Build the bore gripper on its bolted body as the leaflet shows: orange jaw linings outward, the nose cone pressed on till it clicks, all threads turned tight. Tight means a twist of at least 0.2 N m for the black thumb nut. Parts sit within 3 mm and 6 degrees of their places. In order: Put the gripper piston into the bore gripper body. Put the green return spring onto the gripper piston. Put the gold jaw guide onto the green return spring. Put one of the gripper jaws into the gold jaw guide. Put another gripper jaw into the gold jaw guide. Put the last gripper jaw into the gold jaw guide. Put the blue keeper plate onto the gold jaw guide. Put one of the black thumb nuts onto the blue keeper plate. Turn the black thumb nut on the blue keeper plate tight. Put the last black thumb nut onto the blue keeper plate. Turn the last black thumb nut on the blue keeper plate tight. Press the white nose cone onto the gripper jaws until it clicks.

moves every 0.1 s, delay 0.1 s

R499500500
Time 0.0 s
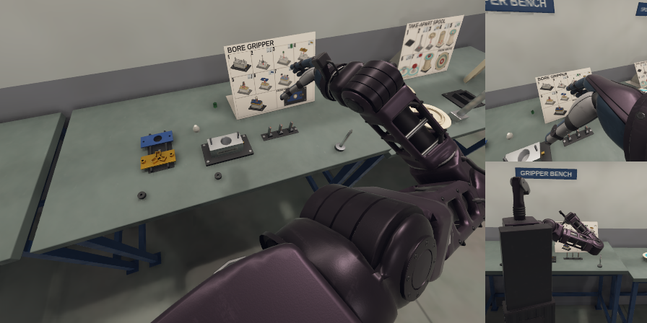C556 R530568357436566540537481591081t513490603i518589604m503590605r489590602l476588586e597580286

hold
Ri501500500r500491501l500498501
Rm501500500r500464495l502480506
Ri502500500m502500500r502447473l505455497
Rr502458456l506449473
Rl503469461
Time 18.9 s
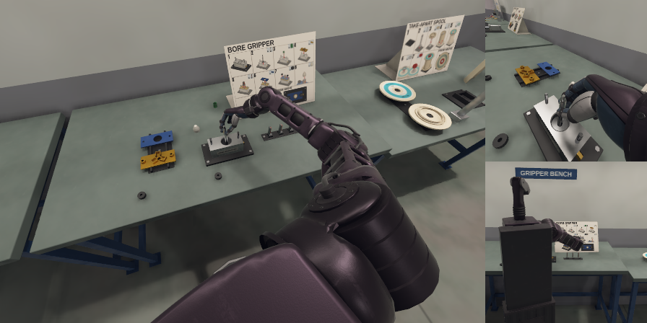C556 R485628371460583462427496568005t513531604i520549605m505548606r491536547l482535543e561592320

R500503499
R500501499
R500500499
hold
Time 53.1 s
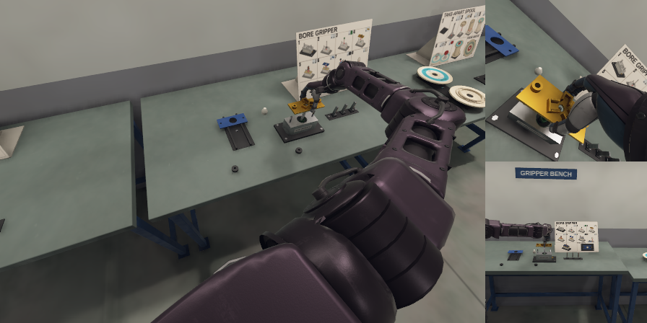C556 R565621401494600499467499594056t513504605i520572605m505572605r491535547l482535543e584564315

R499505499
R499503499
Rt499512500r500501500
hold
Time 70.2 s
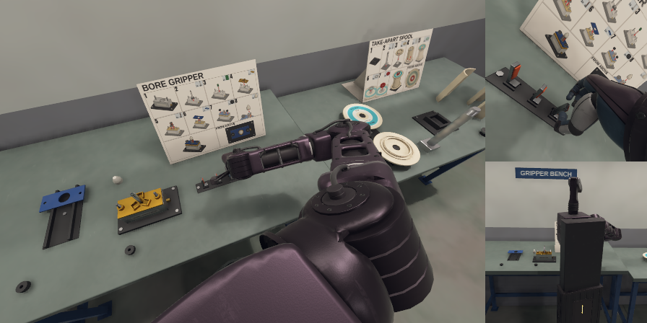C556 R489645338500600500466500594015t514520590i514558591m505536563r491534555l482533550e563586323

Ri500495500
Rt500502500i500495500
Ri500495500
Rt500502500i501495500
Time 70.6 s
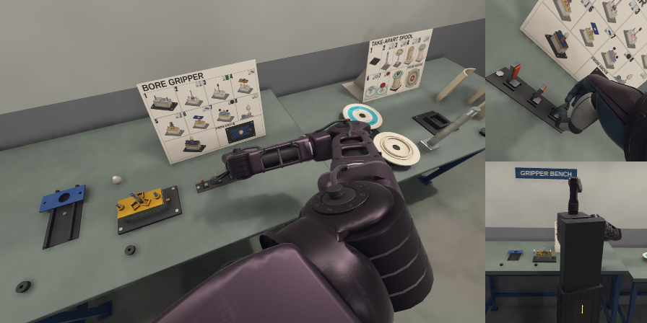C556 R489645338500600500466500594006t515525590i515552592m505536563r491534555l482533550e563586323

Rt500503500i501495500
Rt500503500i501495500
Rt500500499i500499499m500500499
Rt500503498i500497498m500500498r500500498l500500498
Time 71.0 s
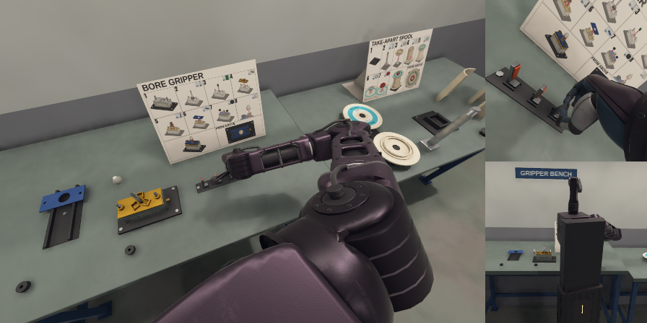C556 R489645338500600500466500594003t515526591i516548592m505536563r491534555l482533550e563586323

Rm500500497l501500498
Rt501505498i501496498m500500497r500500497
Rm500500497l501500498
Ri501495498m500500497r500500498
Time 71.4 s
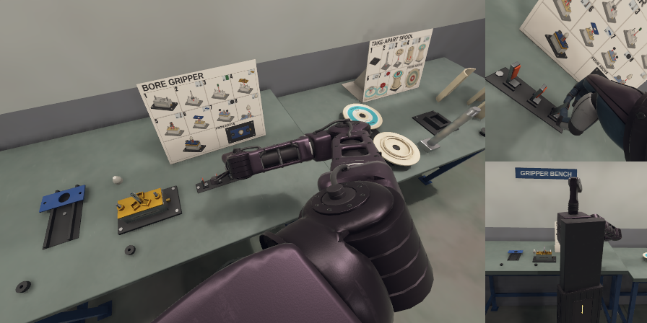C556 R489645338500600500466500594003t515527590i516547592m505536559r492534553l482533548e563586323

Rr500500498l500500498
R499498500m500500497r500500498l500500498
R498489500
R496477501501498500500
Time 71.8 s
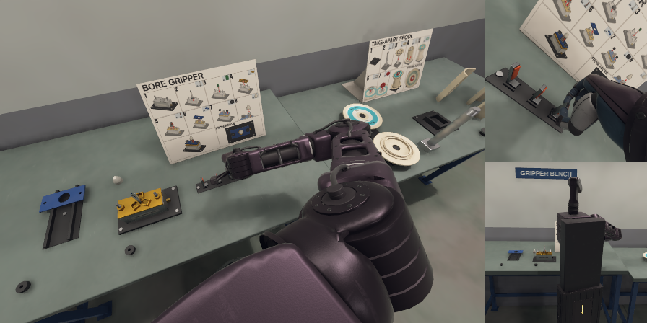C556 R488645338500600500466500594003t515527590i516547592m505537556r492534550l482533545e563586323

R487466504500492500500m500501499r500501499l500501499
R477460506500486500500
R465459505500478500500e485483515
R458462502500473500500e479484516
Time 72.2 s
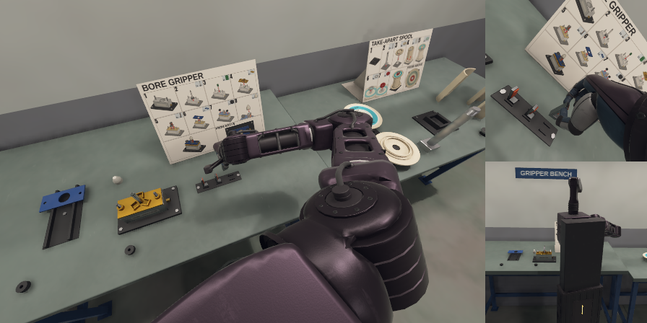C556 R482630340500600500453500588003t515527590i516547592m505537554r492534549l482534544e561582326

R452467498500470500500r500501499l500501499e473487516
R449472495500469500500
R446477492500469500500
R446482489500470500500
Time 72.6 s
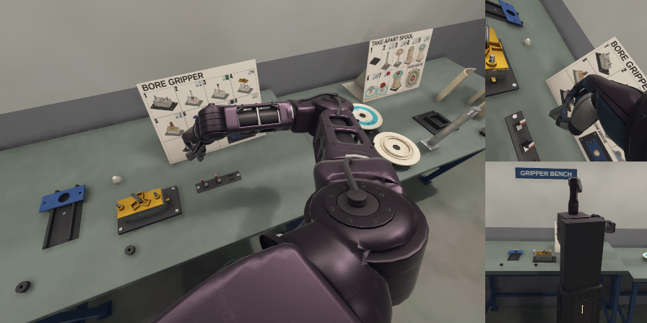C556 R462617339500600500420500560003t515527590i516547592m505537554r492535548l482535544e550576333

R446487486500470501500
R445490484500470501500
R445495481500470500500
R447500477500470500500
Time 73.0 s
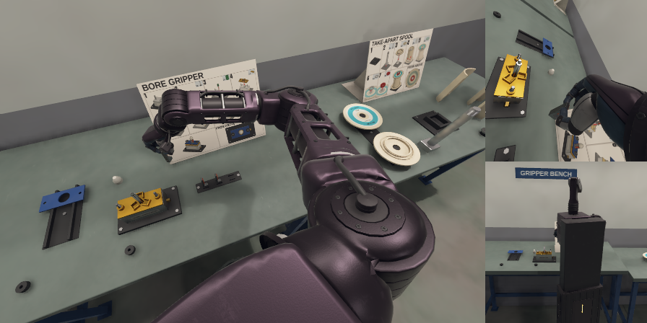C556 R439612334500600500402500520003t515527590i516547592m505537554r492535548l482535544e530574336

R450506472500470501500
R456512468500471501500
R471521465501476500500
R488526464501483500500
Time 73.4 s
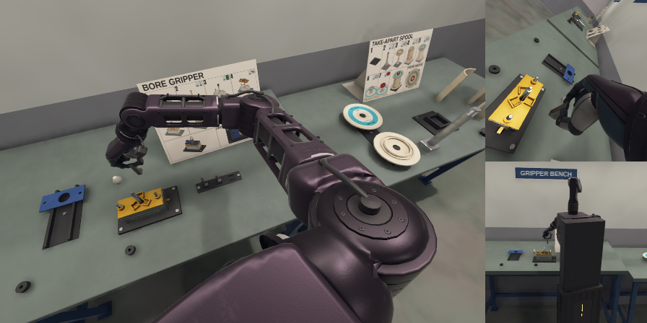C556 R419615322501600499403500477003t515527590i516547592m505537554r492535548l482535544e509575333

R501524471500491501500
R506520480e504510497
R505511490
R502504496500500500500
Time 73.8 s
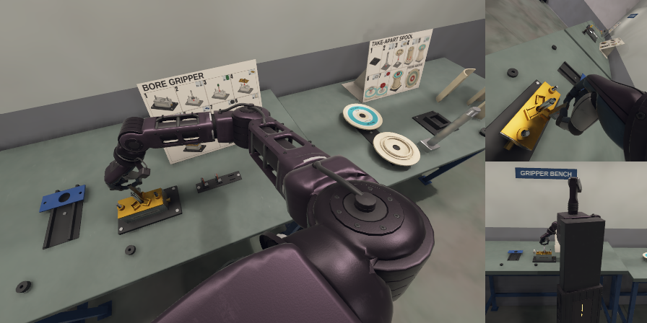C556 R419625312500600500406500466003t515527590i516547592m505537554r492535548l482535544e505581330

hold
hold
hold
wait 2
R501499495501502503500
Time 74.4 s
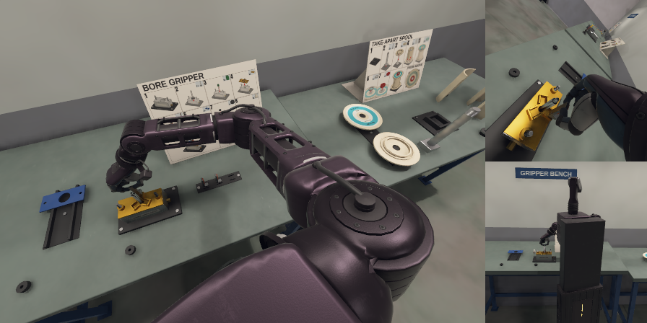C556 R419626312500600500406500466003t515527590i516547592m505537554r492535548l482535544e506581330

R502499491501503505500
R502500491500502504500
R500501495
R499502499
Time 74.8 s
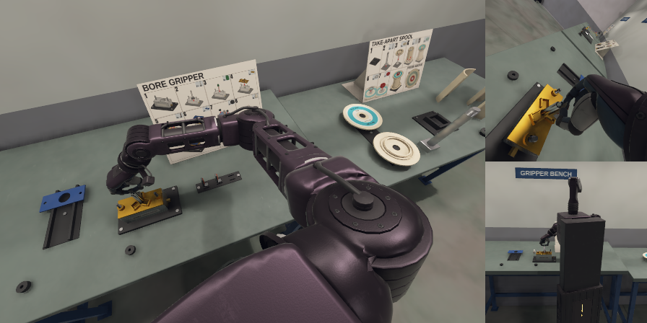C556 R419626310495600500405495469003t515527590i516547592m505537554r492535548l482535544e508583330

R499504499
R500505499
R500505498
R500503498
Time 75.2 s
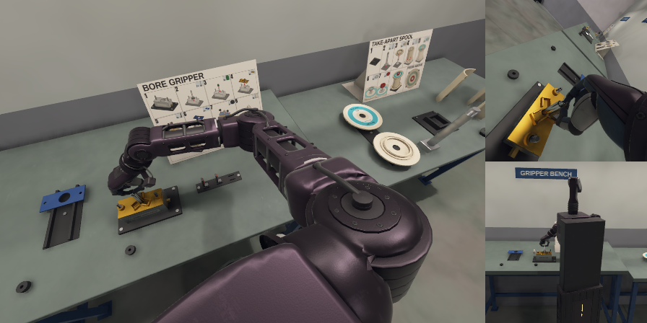C556 R419628310495600500405495469003t515527590i516547592m505537554r492535548l482535544e508584329

hold
R500500499
hold
Rt501506498i501494496
R500501499501499500500t501511496i502489493l500500501
R500502499501497500500t502517492i503485489
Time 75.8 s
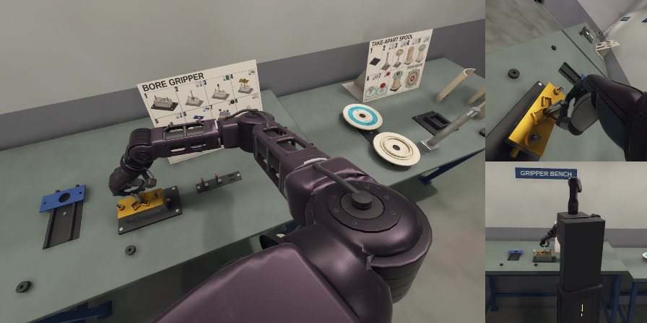C556 R419628310495600500405495469003t515527590i516547592m505537554r492535548l482535544e509584329

R499502498i503484489m500500499r500501499l501500500
R499502498t501513494i502487492l500500499
Rt500504498i500495497r500500499
Rt500499500i500501500m500500501r500499501l499500500
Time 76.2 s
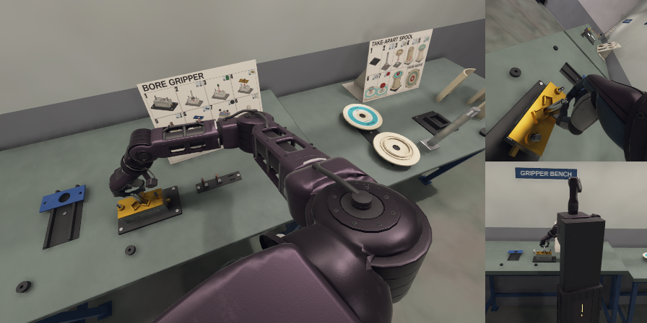C556 R419629310495600501406495466003t515527591i516547592m505537554r492536548l482535544e508584329

Rt500496500i499503500m500500501l500500501
Rt500494501i500506500
Rt499492501i499510499m500499504r500500502l500500502
Rt499497500i499507500m500500505r500500503l501498504
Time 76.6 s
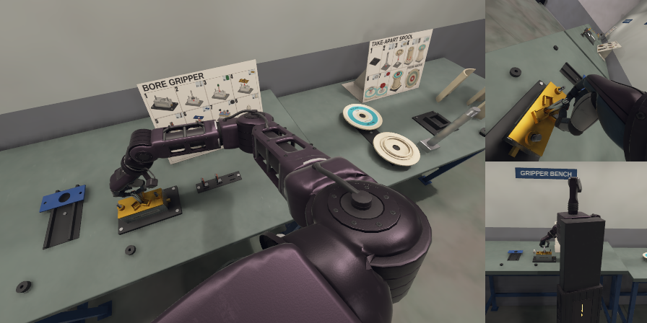C556 R419630310495600501406496466008t515523591i515550592m505537554r492535549l481535544e508584329

Rt499501499m500500505r500500503l501499503
Rt500503499m500500504r500500503
Rl500500501
Rm500500502r500500502l500500501
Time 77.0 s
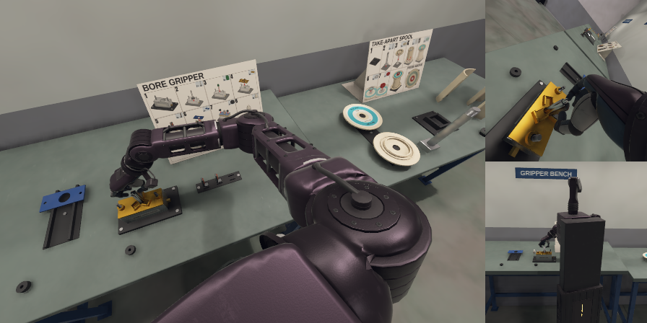C556 R419630310495600501406495466013t514521590i514557592m505537561r492535553l482534548e508585329

Rm500500501l500500501
Rl500500501
R500497499t500498500i500501499r500499501
R500485499
R502472499500499500500i500501500r500499501l501499501
R510471502501494501500
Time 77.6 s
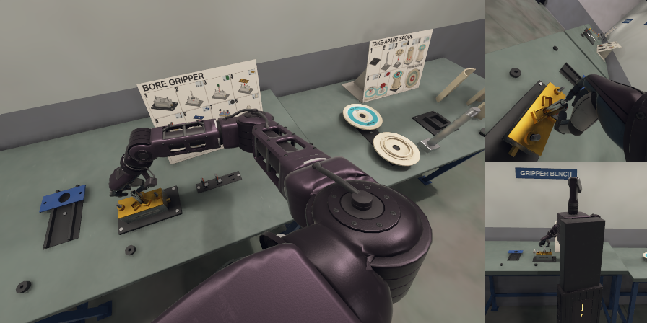C556 R419627310495600501406496466014t514521590i514558591m505537562r492534555l482534549e508583330

R521478506503488501500
R531488510505479502500
R537496513507472503500
R539502513507469504500
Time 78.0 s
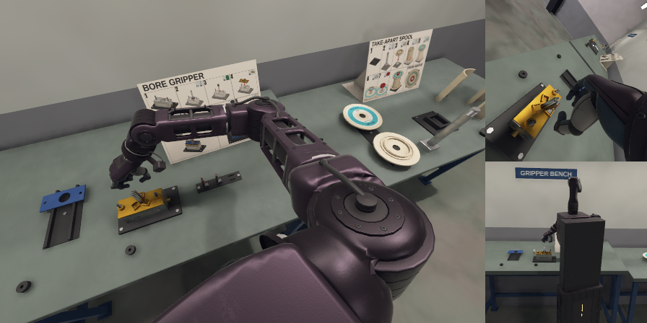C556 R427618313493600504413496450015t514520590i514558592m505537562r492534555l483533550e515578334

R539505513507468504500
R540507513506468505500
R540509514505468506500
R539511514504468507500e525500500
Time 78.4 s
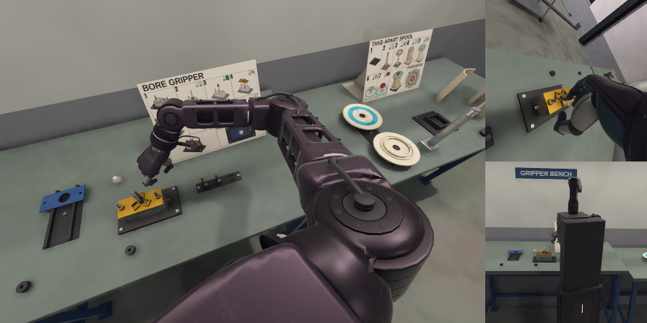C556 R443619319483598509444497417015t514520590i514558592m505537562r492534555l483533550e528578335

R539512514504467507500e521492502
R538514514503467507500e518487503
R537515514502468508500e514484504
R537518515500468508500e510485503
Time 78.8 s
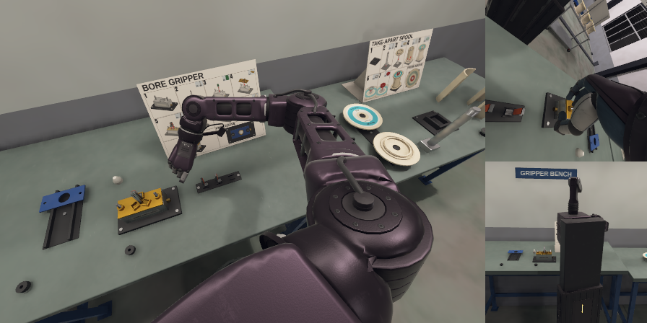C556 R459624325469595503488499401015t514520590i514558592m505537562r492534555l483533550e537575335

R535520515500469507500e503487503
R528525511500477505500e499493502
R519526507500487503500e497498501
R510517503500494501500e498500500
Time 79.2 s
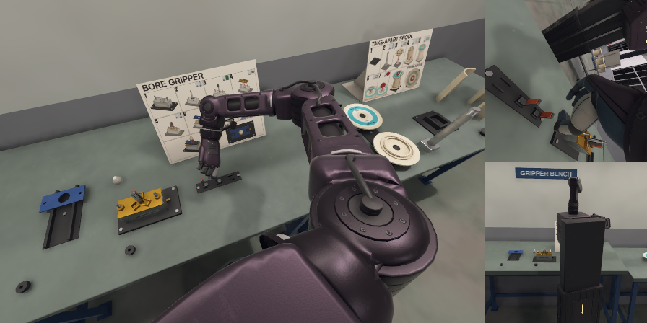C556 R473632330460591488529500404015t514520590i514558592m505537562r492534555l483533550e539570337

Re500499500
hold
hold
hold
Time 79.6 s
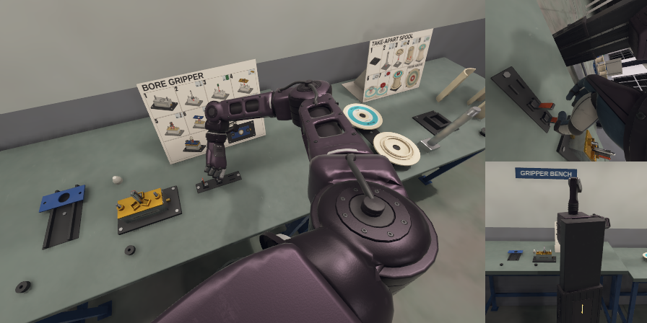C556 R476637331460590486534500406015t514520590i514558592m505537562r492534555l483533550e539570337

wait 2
R500508499e497501500
R501517499e494502500
R500519500e492505500
R500516500
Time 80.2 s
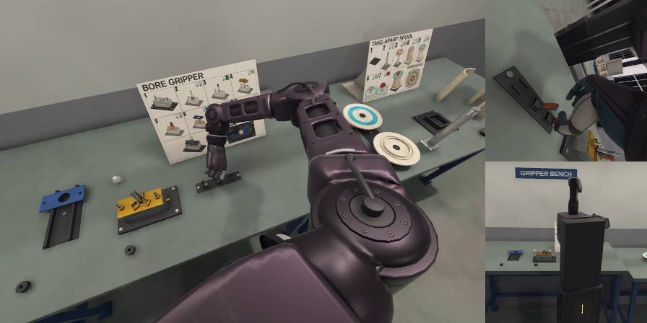C556 R476640331460591486534500406015t514520590i514558592m505537562r492534555l483533550e537571337

R500509499
R500503498
hold
Rt500505500i500495500
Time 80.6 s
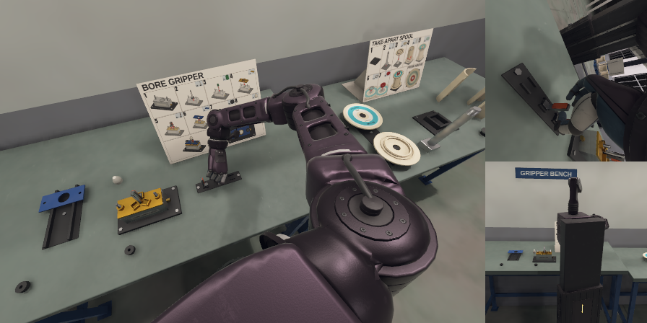C556 R476645331460591486534500406015t514520590i514558592m505537562r492534555l483533550e536572336

hold
Ri500495500
Ri500495500
Rt500501500i500495500
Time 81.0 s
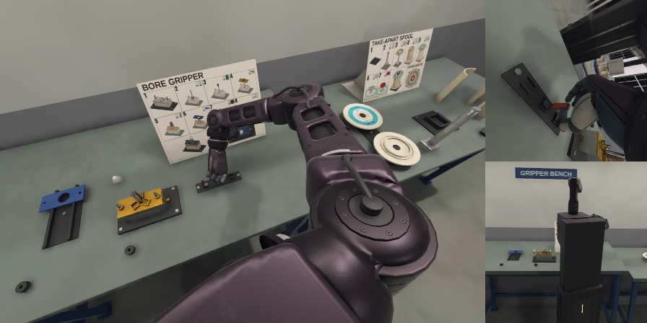C556 R476645331460591486534500406008t514525590i515553592m505537562r492534555l483533550e536572336

Rt500502500i500495500
Rt501503500i501495500
Ri501495500
Rt500500499i500498498
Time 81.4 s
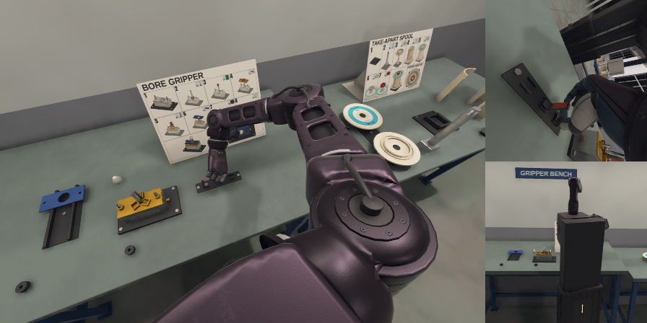C556 R476645331460591486534500406004t515526591i515548593m505537562r492534555l483533550e536572336

Rt500503498i500496497m500500498r500500498l500500498
Rm500500497
Rt501505498i501496498r500500497l500500498
Rm500500497l500500498
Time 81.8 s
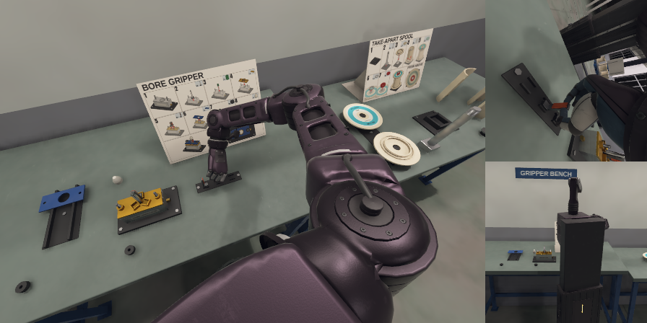C556 R476645331460591486534500406003t515526590i515547591m505537560r492534554l482533548e536572336

Rr500500498
Rt500504499m500500497r500500498l501500498
R500497499
R499484499500505500500m500500497r500500498l500501498
R499471500500511500500
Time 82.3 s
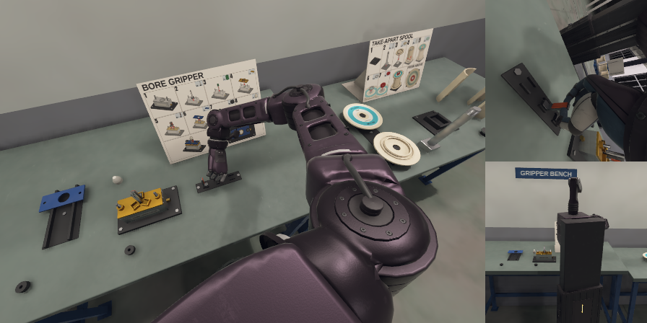C556 R476644331460591486534500406003t515527590i516547592m505537556r492534551l483533546e536572336

R499469501500520500500
R499473502500528500500r499501499l500501499e530483498
R498475503499533500500
R496476504499534500500
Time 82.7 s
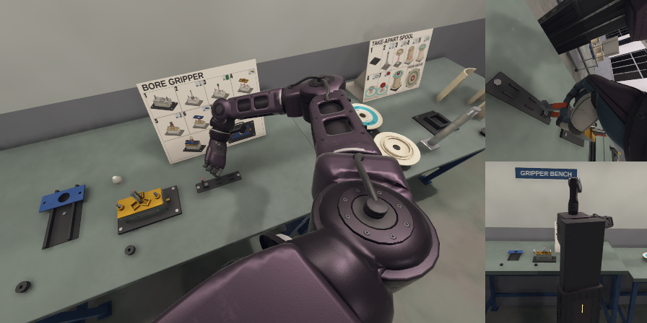C556 R476633333458591497507500400003t515527590i516547592m505537554r492534549l482534544e546566336

R495476505499533500500
R495477506500533500500m500501500r500501499
R495477507500533500500e520485494
R495478507499533500500e516483495
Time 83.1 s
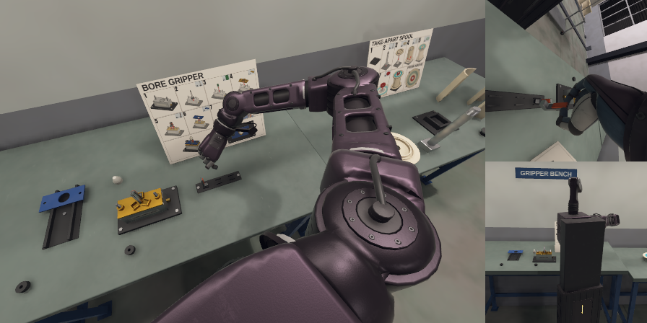C556 R474623336462591517459500409003t515527590i516547592m505537554r491535549l482534544e557561334

R495477507499534500500e512480496
R494477507500532500500e508482497
R494477507500527501500e506485497
R495478506499521501500
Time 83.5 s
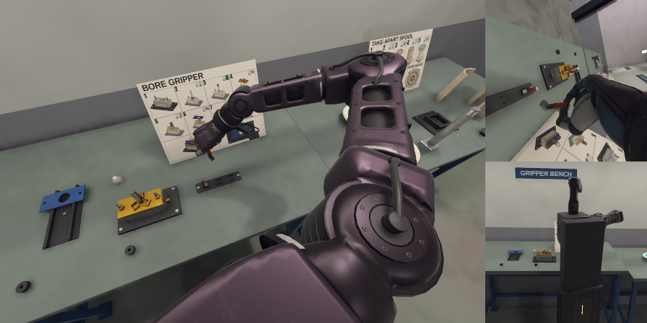C556 R472614340474591532422500438003t515527590i516547592m505538554r491535548l482534544e562553332

R497486504499512501500
R498495501500504500500
hold
hold
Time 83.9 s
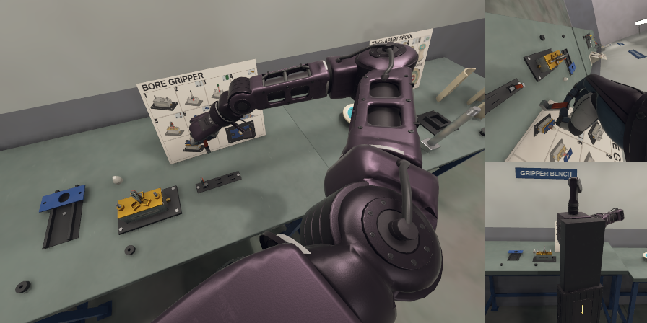C556 R471608343480591536411498454003t515527590i516547592m505538554r491535548l482534544e563550332

B500502499
B500507496
B500515490
B500524485
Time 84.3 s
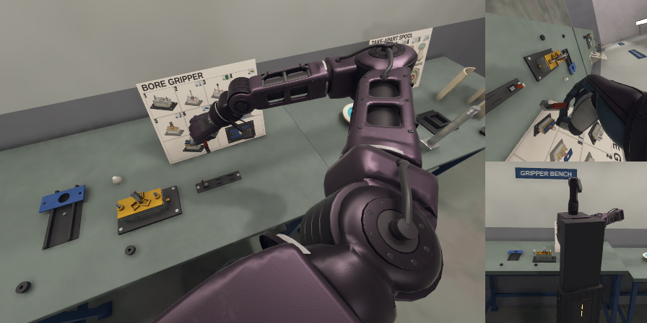C556 R471608342480591536411498454003t515527590i516547592m505538554r491535548l482534544e562550331

B501532480
B501539476
B502545472
B502552467
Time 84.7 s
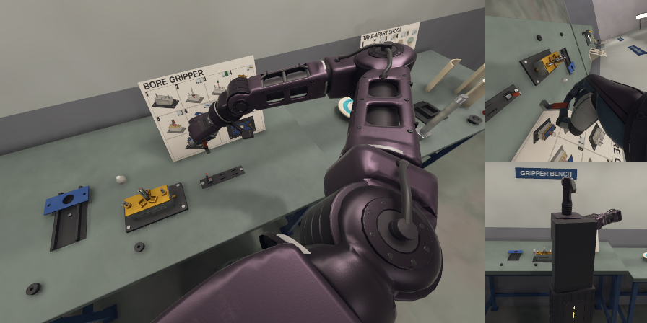C556 R471608342480591536411499454003t515527590i516547592m505538554r491535548l482534544e562550332

B502557464
B502562461
B503565459
B503569456
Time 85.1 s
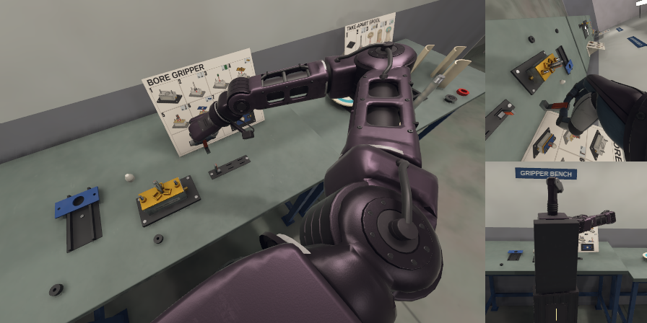C556 R471608342480591536411498454003t515527590i516547592m505538554r491535548l482534544e562550332

B503570456
B503572454
B504572455
B504571455
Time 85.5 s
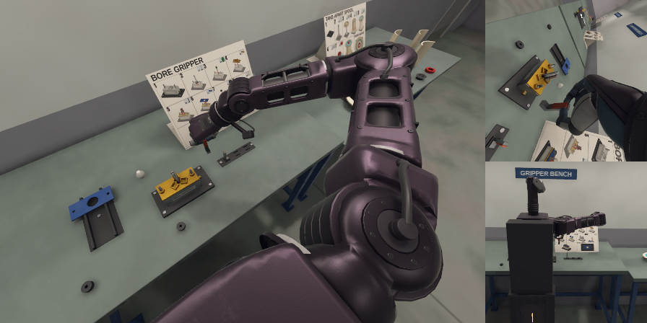C556 R471608342480591536411498454003t515527590i516547592m505538554r491535548l482534544e562550332

B503569457
B502566458
B502563460
B503558463
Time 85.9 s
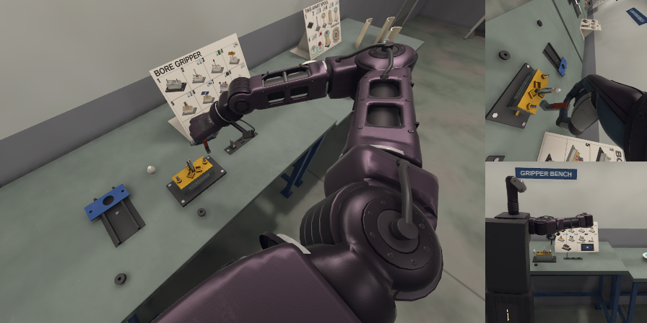C556 R471608343480591536411499454003t515527590i516547592m505538554r491535548l482534544e563550332

B502553467
B502548470
B501542474
B501534478
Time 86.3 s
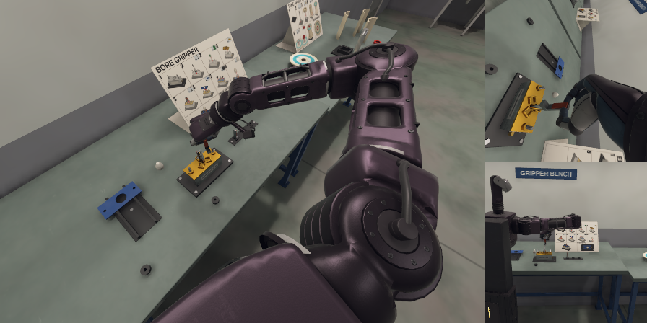C556 R471608343480591536411499454003t515527590i516547592m505538554r491535548l482534544e563550332

B500526483
Rt501505498i500496499 B500518488
B500510494
hold
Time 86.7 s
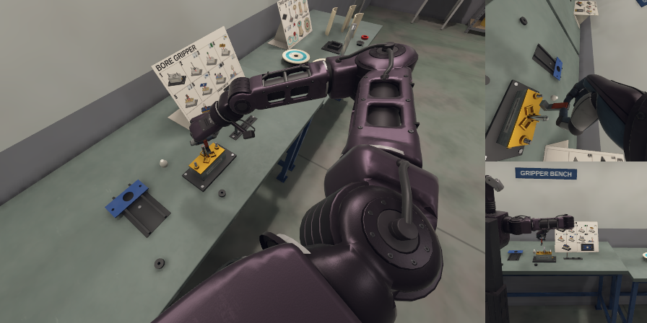C556 R472608343480591536411499454003t515527590i516547592m505538554r491535548l482534544e564550332

hold
hold
hold
hold
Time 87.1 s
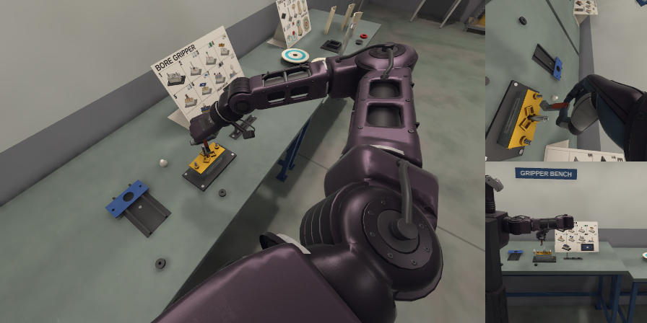C556 R471608343480591536411498454003t515527590i515548593m505538554r491535548l482534544e563550332

R499499498
hold
hold
R497508500500509500500
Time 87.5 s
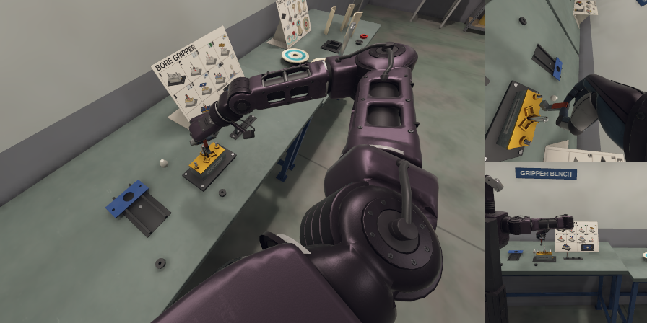C556 R471608342480591536411499454003t515527590i515548593m505538554r491535548l482534544e563550332

R494516500500519500500
R491519500500526500500
R491519501500529500500
R491519502500530501500
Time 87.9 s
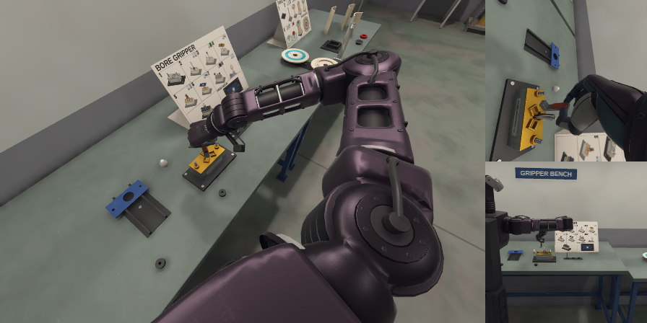C556 R469615343491591540402499481003t515527590i515548593m505538554r491535548l482534544e560553333

R493519505500528502500
R496519508501519501500
R499519511501509500500
R500512507t500504498i501495497
